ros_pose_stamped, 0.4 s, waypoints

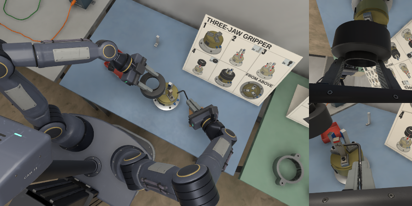R 407 -265 1027, 48 74 -47, 81 -58 -9, 4. L 386 -92 1111, 10 -73 -67, 99 13 0, 59. Base. Camera 120 -241 1915, 23 12 -96, 46 -89 0
right_pose: {position: {x: 0.4071, y: -0.2647, z: 1.0268}, orientation: {x: -0.774, y: -0.371, z: -0.437, w: 0.270}}
right_gripper: {position: 0.0045}
left_pose: {position: {x: 0.3865, y: -0.0922, z: 1.1112}, orientation: {x: 0.602, y: 0.689, z: -0.266, w: 0.303}}
left_gripper: {position: 0.0587}
base: {forward: 0.0000, left: 0.0000, turn_left: 0.000}

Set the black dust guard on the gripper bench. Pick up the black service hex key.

right_pose: {position: {x: 0.4158, y: -0.1891, z: 1.1082}, orientation: {x: -0.599, y: -0.455, z: -0.516, w: 0.409}}
right_gripper: {position: 0.0005}
left_pose: {position: {x: 0.3489, y: -0.0289, z: 1.0271}, orientation: {x: 0.581, y: 0.708, z: -0.256, w: 0.309}}
left_gripper: {position: 0.0487}
base: {forward: 0.0001, left: 0.0000, turn_left: 0.000}
